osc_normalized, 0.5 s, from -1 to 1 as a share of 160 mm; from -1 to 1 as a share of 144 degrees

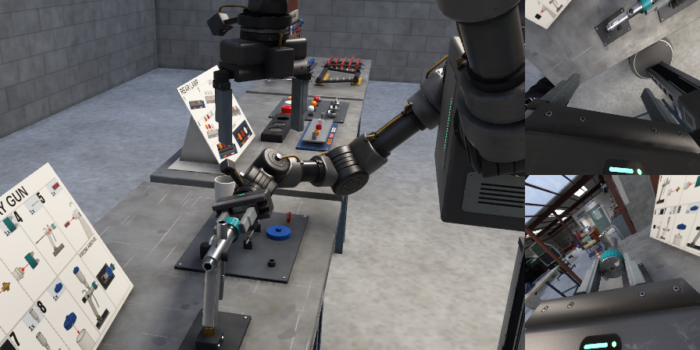R 500 190 157, -4 100 0, 95 4 -31, 40. L 400 361 408, 0 0 -100, -65 -76 0, 110. Base. Camera 222 1080 624, 22 -91 -36, -97 -25 2

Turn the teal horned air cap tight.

[0.004, 0.002, 0.006, -0.016, 0.443, 0.000, 0.45, 0.000, 0.000, 0.000, 0.000, 0.000, 0.000, -1.00, 0.000, 0.000, 0.000]
